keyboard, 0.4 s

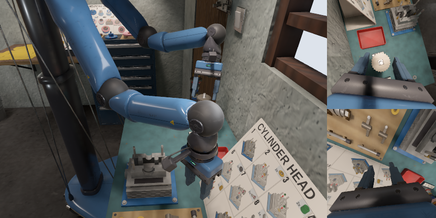R 82 468 343, 0 100 0, -61 0 79, 43. L 146 371 668, -18 88 -43, -93 0 38, 66. Base. Camera 589, -1 54 84, 100 2 0

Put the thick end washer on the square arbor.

L> d5 r8 w13
